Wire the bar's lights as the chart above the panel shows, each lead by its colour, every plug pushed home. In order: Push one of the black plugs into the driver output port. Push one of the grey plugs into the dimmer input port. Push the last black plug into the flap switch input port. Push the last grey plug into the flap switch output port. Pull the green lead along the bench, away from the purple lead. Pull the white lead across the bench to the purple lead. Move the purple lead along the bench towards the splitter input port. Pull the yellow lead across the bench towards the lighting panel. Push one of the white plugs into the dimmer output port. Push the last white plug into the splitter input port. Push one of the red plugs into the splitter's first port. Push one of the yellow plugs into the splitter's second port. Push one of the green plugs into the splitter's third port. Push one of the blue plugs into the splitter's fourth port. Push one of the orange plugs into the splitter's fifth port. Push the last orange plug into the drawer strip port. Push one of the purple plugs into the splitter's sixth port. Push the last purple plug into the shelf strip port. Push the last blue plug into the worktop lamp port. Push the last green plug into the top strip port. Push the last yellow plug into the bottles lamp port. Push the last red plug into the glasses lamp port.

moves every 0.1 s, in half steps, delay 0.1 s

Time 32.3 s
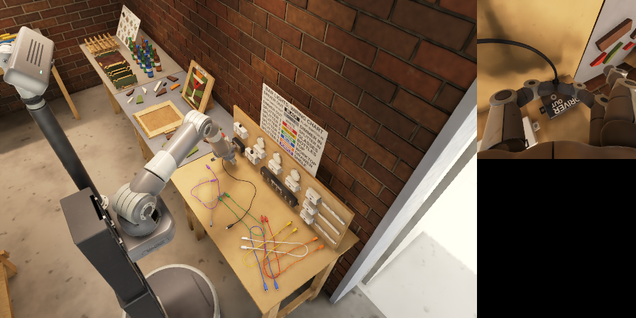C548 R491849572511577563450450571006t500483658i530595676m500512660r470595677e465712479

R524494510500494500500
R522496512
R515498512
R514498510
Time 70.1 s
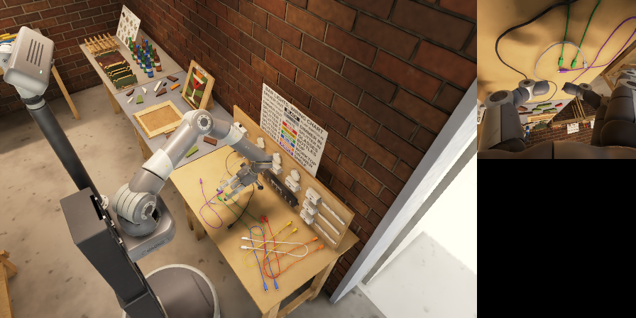C548 R503837497454588513441481421023t500475658i530618663m500522660r470624657e463708479

R491504446502442499500i500503497e486516513
R491504446502442499500e482512514
R493502449502444499500i500505496
R491504448502444499500i500506495
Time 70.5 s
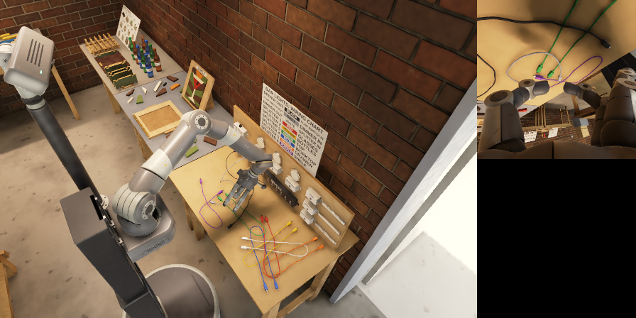C548 R501838485453588495481484403023t500475658i530616664m500522660r470624657e460711482

R491504446502442501500i500505496
R491504448504442501500i500505496
R491504448504442501500i500505496
R491510446502444501500i500505496
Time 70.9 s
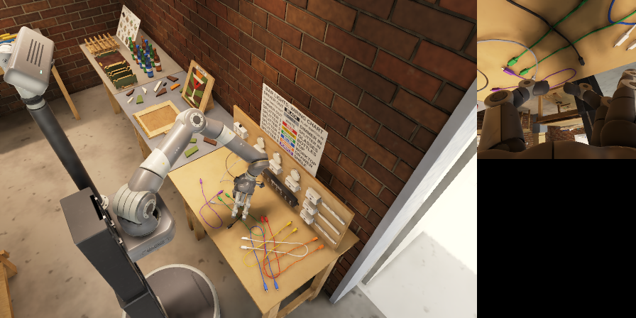C548 R499839473459588478525487404023t500475658i530622660m500522660r470624657e454712485

R490520444502446501500
R489538439502450501500e466528520
R489552437502456501500e470540519
R491552448502466501500i500502498
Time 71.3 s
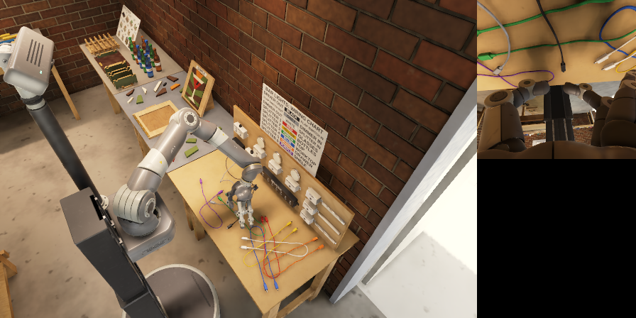C548 R497846460469589466559490420023t500475658i530623659m500522660r470624657e447717489

R493540463500478500500
R497522481500488500500
R498508493i500503497
hold
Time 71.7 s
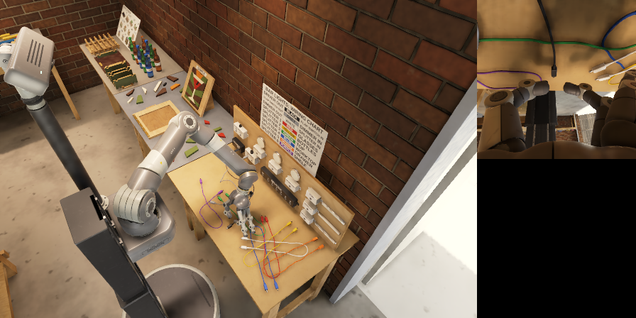C548 R496852454472589463568491427023t500475658i530623659m500522660r470624657e446721490

R500500500
hold
hold
R495516497
R491530494501502498500
